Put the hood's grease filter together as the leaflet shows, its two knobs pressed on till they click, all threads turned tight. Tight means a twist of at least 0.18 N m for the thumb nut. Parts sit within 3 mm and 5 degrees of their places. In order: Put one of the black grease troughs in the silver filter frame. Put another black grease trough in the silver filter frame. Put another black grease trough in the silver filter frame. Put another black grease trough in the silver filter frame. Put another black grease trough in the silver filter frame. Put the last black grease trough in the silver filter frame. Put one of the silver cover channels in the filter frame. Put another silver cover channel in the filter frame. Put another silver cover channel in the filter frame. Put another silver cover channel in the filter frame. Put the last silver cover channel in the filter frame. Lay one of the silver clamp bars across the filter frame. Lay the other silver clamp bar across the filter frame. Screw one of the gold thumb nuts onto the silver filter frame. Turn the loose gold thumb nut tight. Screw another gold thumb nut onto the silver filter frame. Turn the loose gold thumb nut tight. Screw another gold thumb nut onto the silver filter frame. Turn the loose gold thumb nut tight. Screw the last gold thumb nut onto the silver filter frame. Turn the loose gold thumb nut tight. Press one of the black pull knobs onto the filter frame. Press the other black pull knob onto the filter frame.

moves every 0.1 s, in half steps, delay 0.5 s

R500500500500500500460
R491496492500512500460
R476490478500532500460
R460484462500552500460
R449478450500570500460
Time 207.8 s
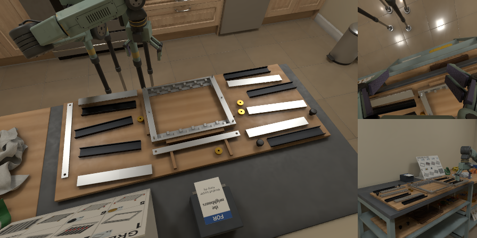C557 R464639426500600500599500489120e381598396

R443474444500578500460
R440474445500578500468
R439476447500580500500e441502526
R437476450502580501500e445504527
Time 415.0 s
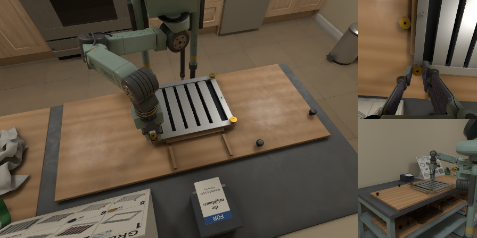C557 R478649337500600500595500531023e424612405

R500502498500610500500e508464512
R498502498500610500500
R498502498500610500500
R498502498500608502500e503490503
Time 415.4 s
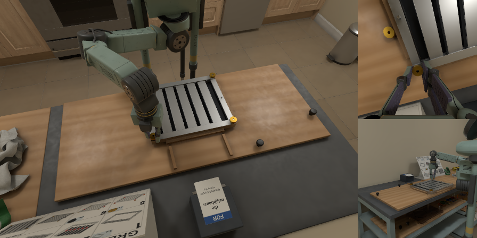C557 R479649337500600500596500472023e425608407

R498502498500608502500
R498502498500608500500e500502498
R498502498500608500500e498504498
R498502498500608500500e500498500
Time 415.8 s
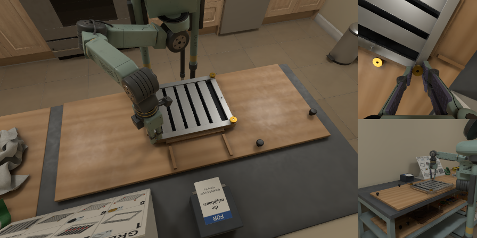C557 R479649337500600500555500417023e426602409

R497502497500608500500e498504500
R496502499500608500500
R496502499500608500500e498504500
R496502499500608502500e500502498
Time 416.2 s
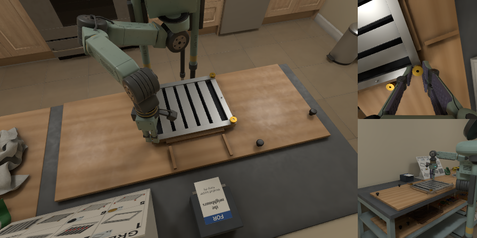C557 R479649337500600500470500405023e426601409

R498500500500608502500e500502498
R498500500500608500500e500500500
R498500500500608500500e499496504
R498500500502610500500e500502498
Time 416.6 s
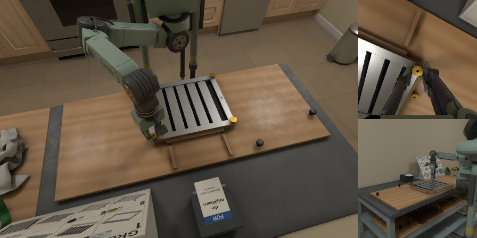C557 R479649337500600500416500446023e427600410

R498500502502608500500
R498500502500604500500e498504500
R498500502500606502500e498502500
R498500500502606500500e500502498
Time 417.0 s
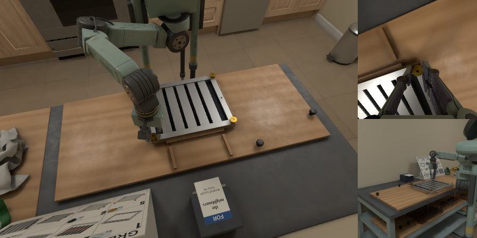C557 R479649337500600500405500532023e426600409

R500500500500608500500e500500500
R500500500500606500500
R500500500502598500500
R500500500500562500500
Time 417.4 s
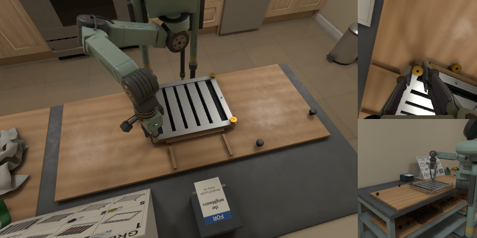C557 R479649336500600500456500590023e426600409

R500500500500524500500
hold
hold
R500500500500454500510
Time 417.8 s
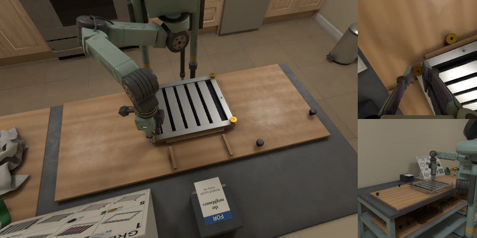C557 R478649337500600500524500597023e427599410

R500500500500408500508e491536486
R500500500500390500500
R500502500500390500500
R500500500500392500500
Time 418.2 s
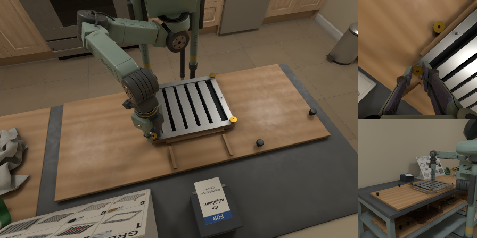C557 R478649337500600500550500586023e428596411

R500500500500390500500
R500500500500392500500
R502502500500390500500e499514494
R500500500500390500500e500500498
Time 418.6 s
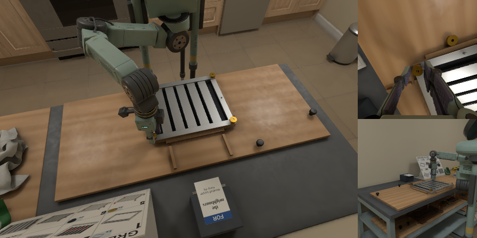C557 R478649337500600500490500599031e426604408

R500500500500392500500
R500500500500390500500e500504498
R500502500500390500500e502496500
R500498500500390500500
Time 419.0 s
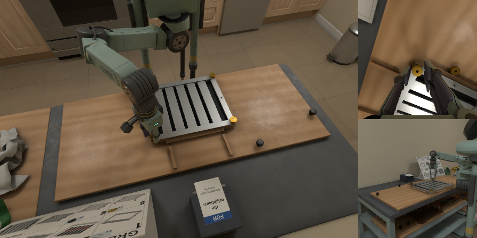C557 R478649337500600500420500560031e425609406

R500498500500392500500e500496502
R500502500500392500500e499496504
R498500502500390500500e498502502
R500500500500390500500e500498502
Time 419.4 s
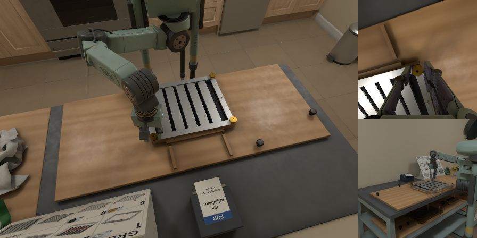C557 R479649337500600500401500484031e425609406

R500500500500388500500
R500500500500392500500e500498502
R500500500500390500500e499494504
R500500500500392500500
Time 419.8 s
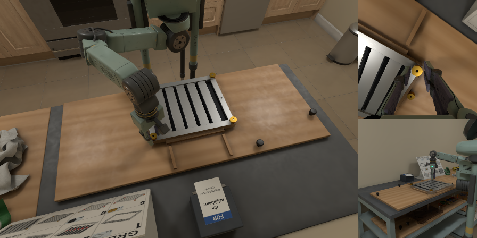C557 R479649337500600500435500424031e425609406

R500500500500390500500e500498502
R500500500500390500500e502494500
R500498500500390500500
R500500498500392500500e500498500
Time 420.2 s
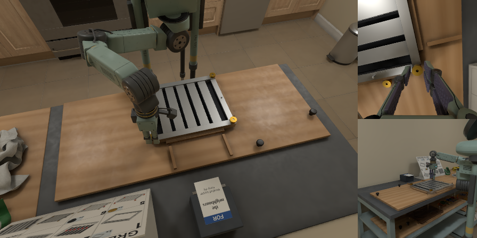C557 R478649337500600500521500402031e425608406

R500502500500392500500
R500500502500392500500e498510498
R500500500500406500489
R500500500500482500500
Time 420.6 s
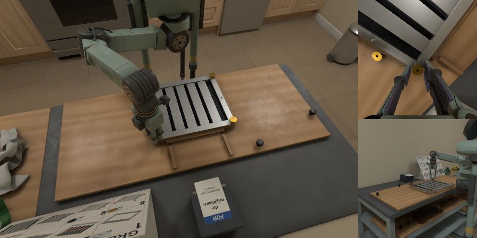C557 R478649337500600500586500448031e425610406

R500500500500562500500
R500500500500604500500
R500500498500608500500
R500500498500610500500
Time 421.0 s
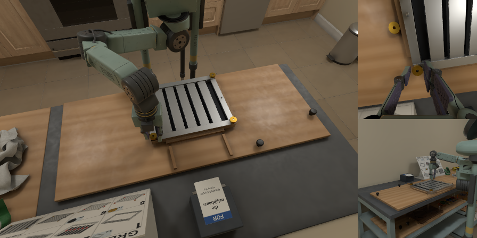C557 R478649337500600500597500525031e425611405

R500500498500608500500
R500500498500612500500e510462512
R500500498500612500500
R500500498500608500500e502492502
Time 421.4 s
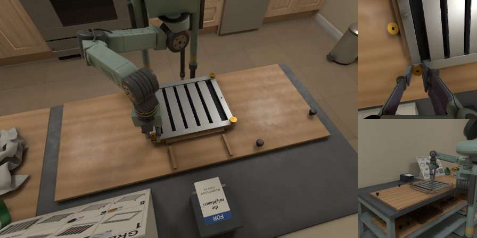C557 R478649337500600500598500482024e425607407

R498500498500610500500
R498500498500610502500e498506498
R498500498500610502500
R498500498500610500500e500502500
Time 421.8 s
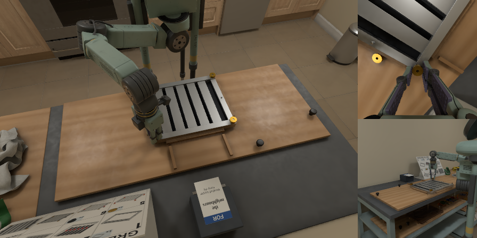C557 R479649337500600500555500417024e426600410

R498500498500610500500e500502500
R498500498500610502500e500496502
R498500498500610502500e500500498
R498500500500608502500e498502502
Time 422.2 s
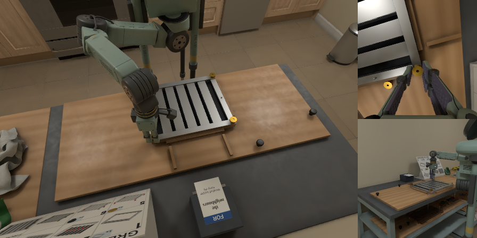C557 R479649337500600500487500401024e426600409

R498500500500610500500e498506500
R498498500500612500500e499496504
R498498500500610502500e498504500
R498498500500608502500
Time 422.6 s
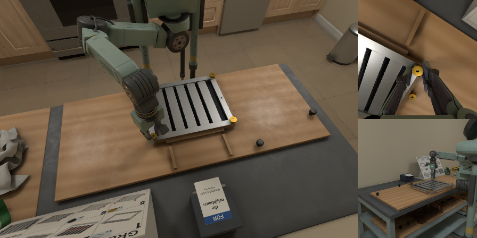C557 R479649337500600501414500449024e427600409

R498498500500608500500e502498498
R498498500500608500500e500502500
R498498500500608500500e502496500
R500498500500610500500e500500500
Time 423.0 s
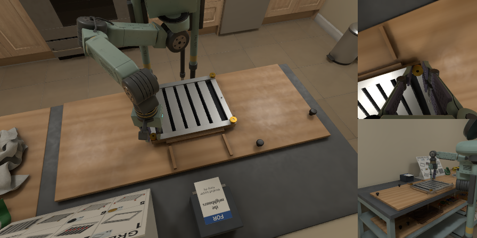C557 R479649337500600500404500528024e426601409

R500498500500610500500
R500498500500608500500e507478508
R500498500500602500500e502496500
R500498500500564500500e500510492
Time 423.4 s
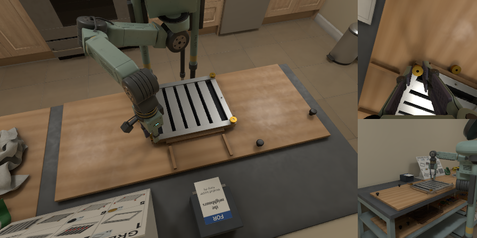C557 R479649337500600500454500589024e426600410

hold
R500498500500504500500
hold
hold
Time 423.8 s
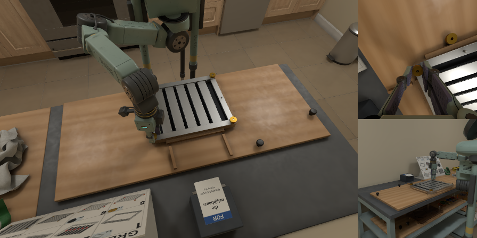C557 R478649337500600500524500597023e427598410

hold
hold
hold
R500496500
hold
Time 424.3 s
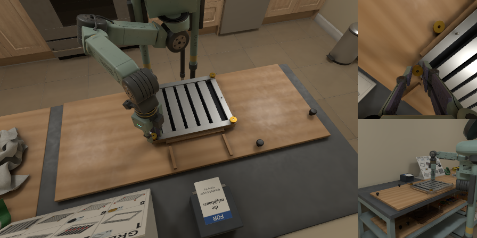C557 R478649337500600500550500587023e427599410

hold
R500496500500454500510
R500496498500408500507
R500498500500392500500
R500502500500390500500
R500502500500392500500e495536485
R500500500500392500500
R500502500502390500500e499512494
R500500500500392500500e502496500
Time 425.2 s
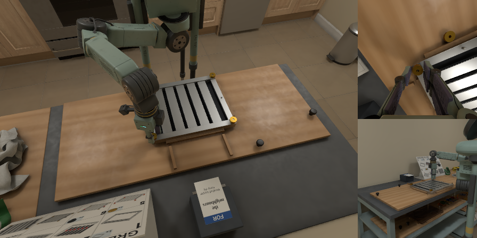C557 R478649337500600500499500600031e426603408

R500500500500390500500
R500500500500392500500e500498502
R500500500500390500500
R500498502500388500500e500502498
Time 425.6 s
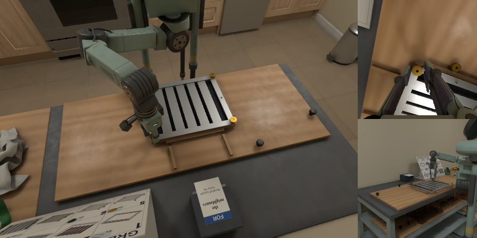C557 R478649336500600500428500569031e425609406

R500500500500390500500e502492502
R500500500500390500500
R500500500500392500500e500498502
R500502500500390500500e500496502
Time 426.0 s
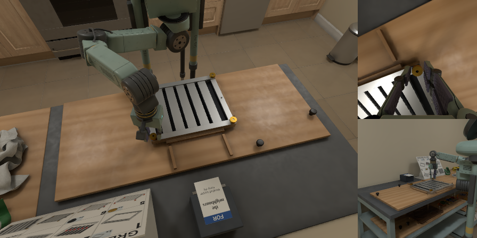C557 R478649336500600500400500494031e425609406

R500500500500390500500
R500500500500390500500e500496502
R500500500500390500500
R500498500500390500500e498510498
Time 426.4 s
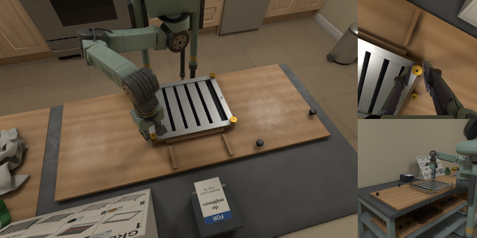C557 R478649336500600500435500424031e425609406

R500500500500392498500e502496500
R500500500500390500500
R500500502500392500500e500502498
R500502500500390500500e502492502
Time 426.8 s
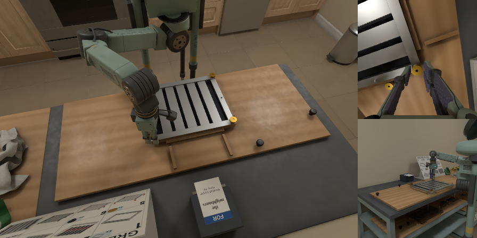C557 R478649337499600500512500401031e425609406

R500500500500390500500
R500498500500390500500
R500500498500392500500e500498500
R500502498500404500489
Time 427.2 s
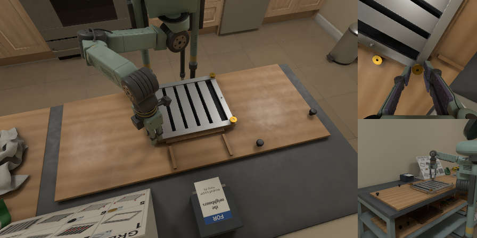C557 R479649337500600500573500432031e425609406

R500500502500482500500e501486506
R500500500500560500500
R500500500500602502500
R500500498500612500500
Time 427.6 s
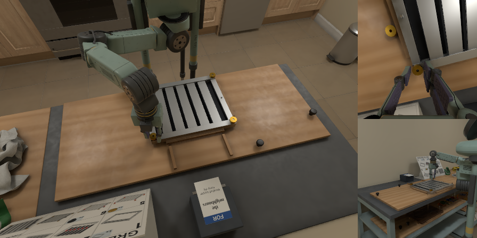C557 R478649336500600500598500517031e425610406

R498500498500610500500
R498498498498612500500
R498498498498610502500e504478509
R498498498500610502500e503488503
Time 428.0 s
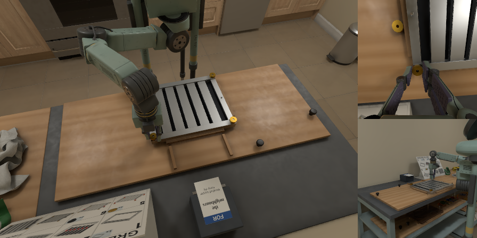C557 R479649337500600500600500504024e425607407

R498498498500612500500e500500498
R498498498500612500500e500502500
R498498498500612502500e502496502
R498498498500608502500e500502500
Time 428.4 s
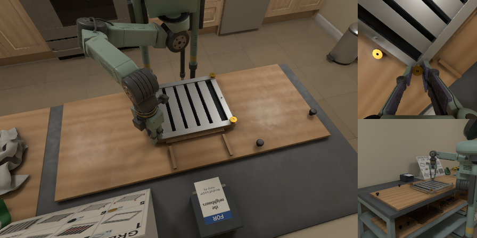C557 R479649337500600500564500423023e426600409

R498498498500610502500
R498498500500612502500e498502500
R498498500500610502500
R498498500500612500500e500500500
